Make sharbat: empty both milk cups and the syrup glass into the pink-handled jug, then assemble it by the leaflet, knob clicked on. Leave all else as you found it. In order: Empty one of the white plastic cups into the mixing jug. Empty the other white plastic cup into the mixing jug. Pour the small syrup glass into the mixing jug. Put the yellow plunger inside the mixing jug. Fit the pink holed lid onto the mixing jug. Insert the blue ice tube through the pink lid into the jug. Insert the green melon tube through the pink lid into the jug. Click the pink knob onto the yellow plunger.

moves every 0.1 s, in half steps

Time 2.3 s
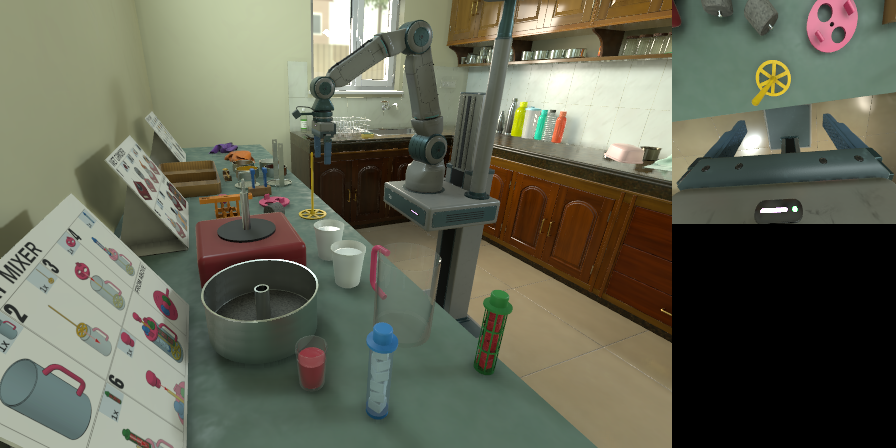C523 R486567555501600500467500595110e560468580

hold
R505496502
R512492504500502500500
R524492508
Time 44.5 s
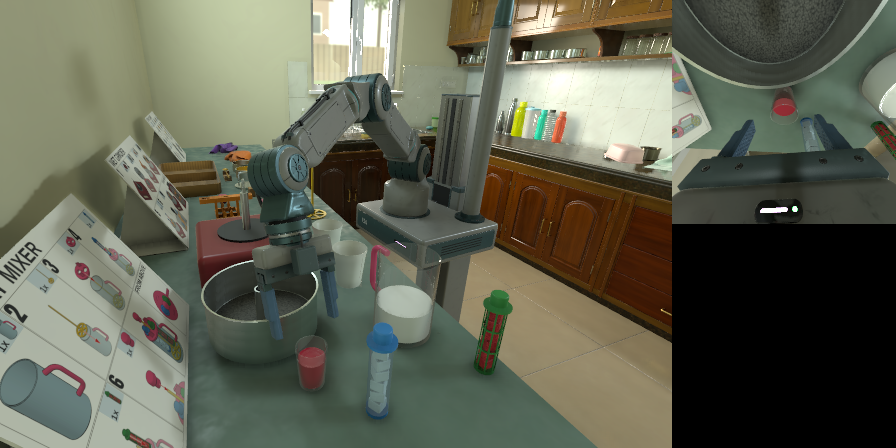C523 R489589360519594472583500556085e514511455

hold
hold
R501512497
R505528496
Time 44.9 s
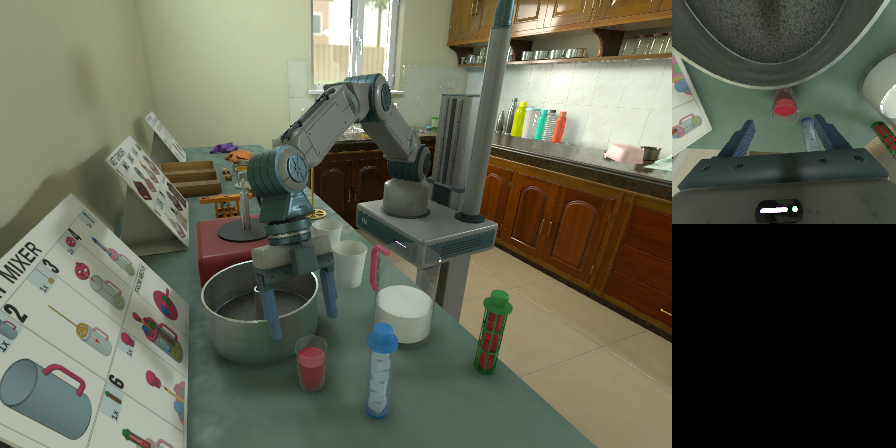C523 R489590360519594472583500556085e513511454

R507550491
R509564488
R508568487
R508558487
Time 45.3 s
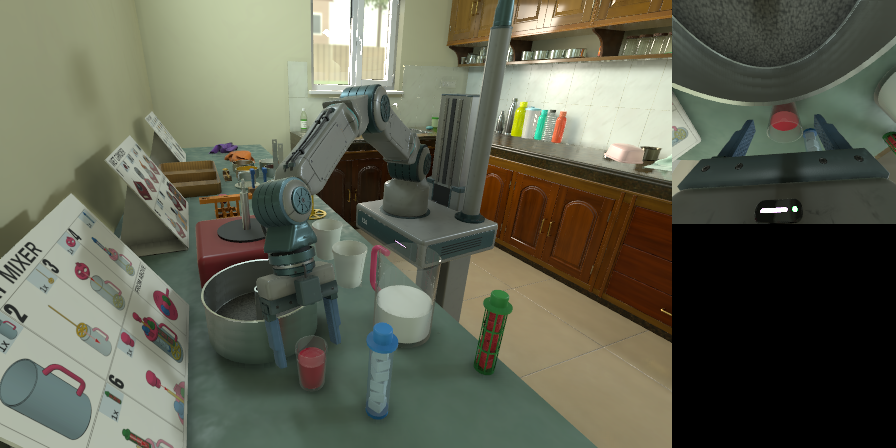C523 R491602358519594472583500556085e513517451

R506538492
R505522496
R502508499
hold
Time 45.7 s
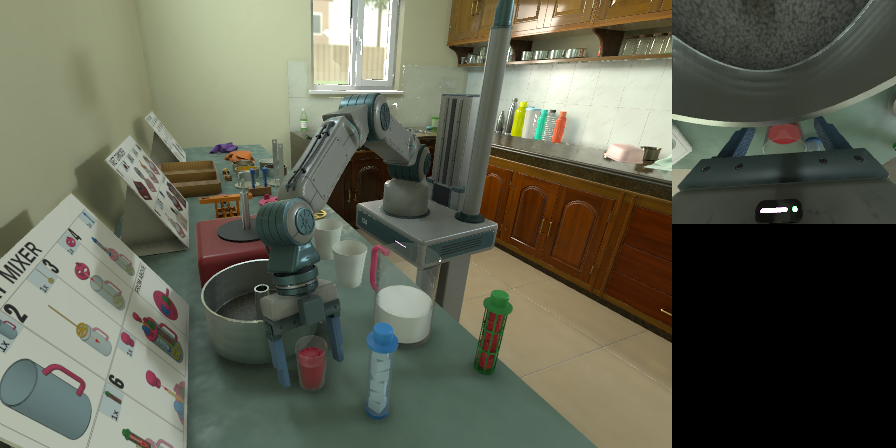C523 R492608357519594472583500556085e513520449

hold
R500500500499500498494
hold
R500500500500500500494
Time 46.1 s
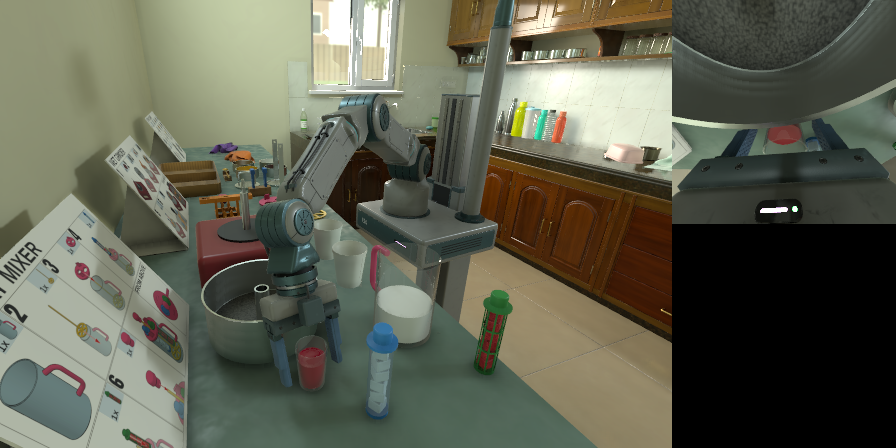C523 R492608357519594472583500556079e512521449

R500498500
R500498500500500500494
hold
R500500500500500500494
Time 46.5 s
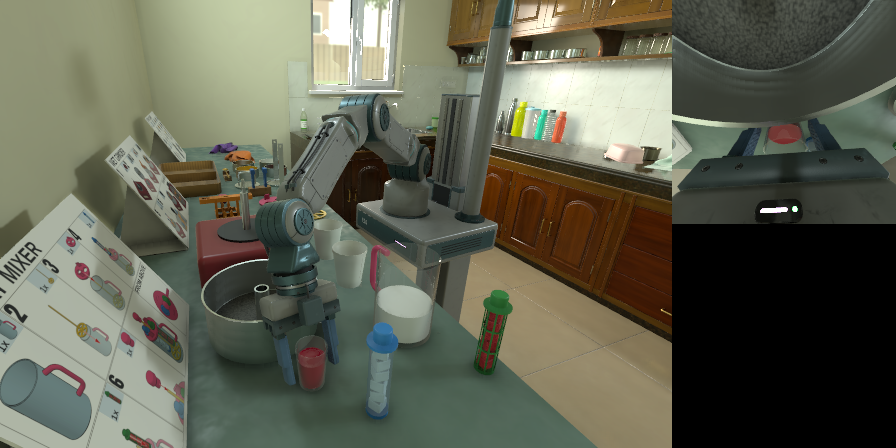C523 R492608357519594472583500556068e513521449

hold
R500500500500500500494
hold
R501500502500500500494
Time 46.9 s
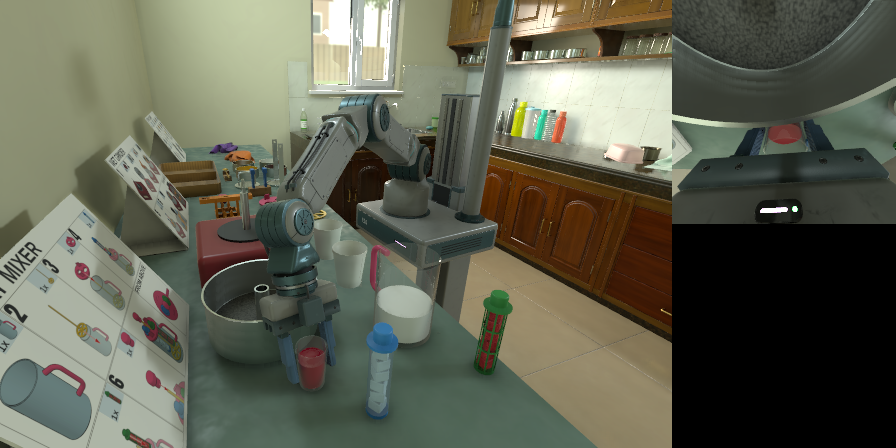C523 R492608357519594472583500556056e513521449

hold
R498500501500500500494
hold
hold
